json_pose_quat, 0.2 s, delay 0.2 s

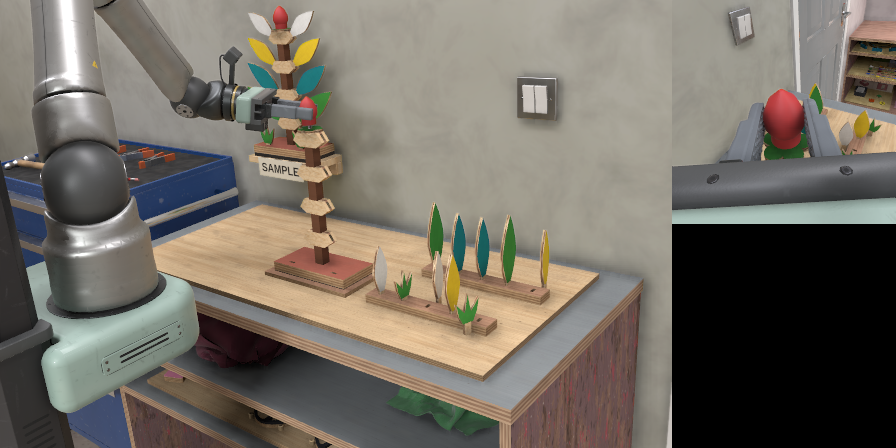R 516 26 335, 51 -84 -17, -86 -52 1, 32. Base. Camera -467 -902 593, 70 63 -33, 65 -76 -8
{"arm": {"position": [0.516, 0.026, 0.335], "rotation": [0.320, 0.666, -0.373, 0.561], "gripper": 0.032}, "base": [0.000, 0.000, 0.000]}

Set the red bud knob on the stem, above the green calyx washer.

{"arm": {"position": [0.516, 0.026, 0.330], "rotation": [0.320, 0.665, -0.373, 0.562], "gripper": 0.048}}
